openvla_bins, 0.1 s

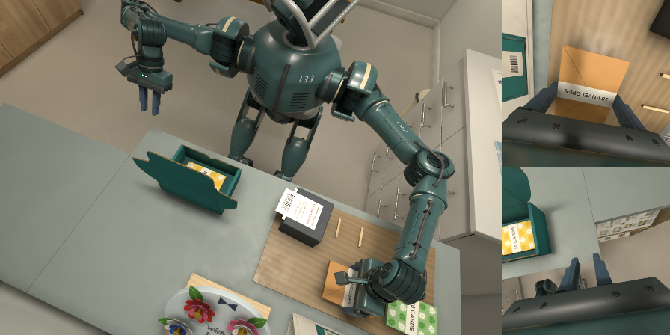R -301 -174 762, -25 76 60, -93 -37 8, 26. L 261 315 666, -11 48 87, 36 -80 48, 96. Base. Camera 741, 10 -47 -88

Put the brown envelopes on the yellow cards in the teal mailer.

128 128 128 128 128 128 60 127 119 116 128 128 128 204 128 128 128
